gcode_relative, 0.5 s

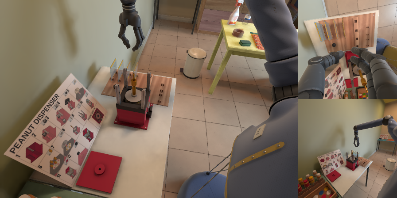R 842 -245 314, -6 1 -100, -99 -9 6, 20, tips 0 -22 176, 15 21 178, -15 20 178. Base. Camera 402 451 788, 28 -61 -74, -89 -46 5

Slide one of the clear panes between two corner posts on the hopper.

G91 G1 X15.9 Y-54.9 Z-101.5 A-0.3 B-1.3 C9.2 S19.4
